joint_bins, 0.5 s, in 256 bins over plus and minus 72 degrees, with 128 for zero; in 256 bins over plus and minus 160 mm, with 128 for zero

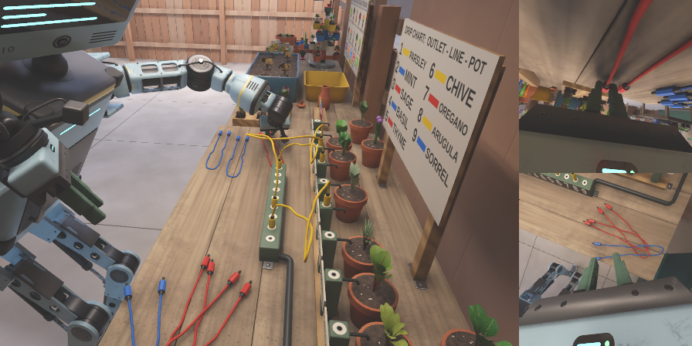R joints 125 84 -56 128 108 -92 14, 403 -344 1066, 38 25 -89, 55 -83 1, 27. L joints 126 37 -123 55 73 -93 -53, 601 541 823, -21 67 -71, -95 -31 -1, 13. Torso joints 341. Base. Camera 691 -724 1370, -9 86 -50, 99 11 2

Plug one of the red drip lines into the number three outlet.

129 128 127 128 128 128 128 63 147 141 136 170 130 126 178 0 128 128 128 128
